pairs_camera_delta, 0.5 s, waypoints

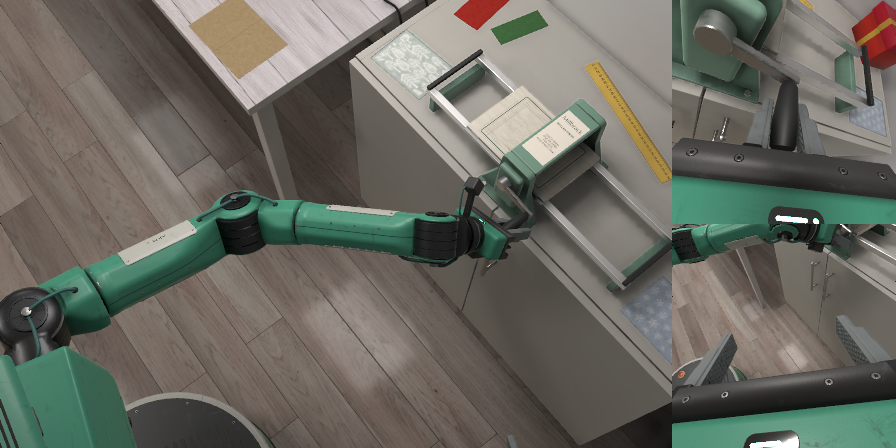R 190 325 1024, -9 -55 83, 98 -17 -1, 110. L 338 10 1349, 81 -6 58, 53 50 -68, 24. Camera 2151, -7 -39 -92

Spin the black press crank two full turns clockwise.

R: position x=+0 y=+0 z=+0 rotation rx=+0.0 ry=+0.1 rz=-0.1 | L: position x=-29 y=-12 z=+81 rotation rx=-0.5 ry=+0.2 rz=+0.1 grip=-6
